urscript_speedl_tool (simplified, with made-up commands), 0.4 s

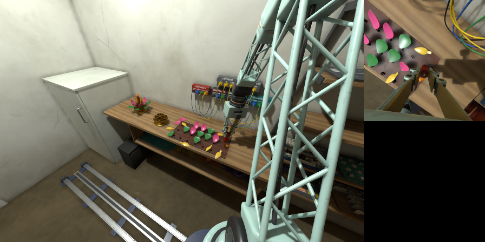R 330 591 643, 0 100 0, 100 0 2, 27. Base. Head -20 37. Camera 682, 0 60 80, 100 0 0

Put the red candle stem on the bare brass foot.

speedl(in_tool([0.000, -0.001, -0.023, 0.00, 0.00, 0.00]), a=5)
rq_move(226)
set_base([0.000, 0.000, 0.000])
set_head([0.00, 0.00])
